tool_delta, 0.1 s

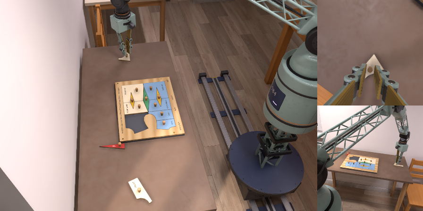R -194 1066 1431, 0 100 0, -77 0 -64, 21. Camera 1123, 0 74 68, 100 0 0

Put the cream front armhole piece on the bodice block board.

R499499515500500500515
